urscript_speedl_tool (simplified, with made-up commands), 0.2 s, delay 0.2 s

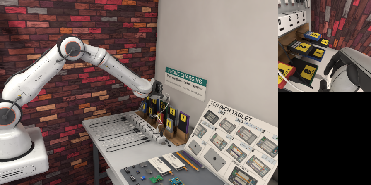R 173 467 1306, 83 41 38, -41 -1 91, 6, tips 25 47 155, 25 87 157, 9 62 105, -14 57 94, -30 56 85. Base. Camera 662, 1 32 95, 100 -3 0

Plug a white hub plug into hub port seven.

speedl(in_tool([0.006, -0.013, -0.166, 0.04, 0.12, 0.22]), a=5)
rq_move(244)
set_thumb([0.000, 0.000, 0.000])
set_index([0.000, 0.000, 0.000])
set_middle([0.000, 0.000, 0.000])
set_ring([0.000, 0.000, 0.000])
set_little([0.000, 0.000, 0.000])
set_base([0.000, 0.000, 0.00])
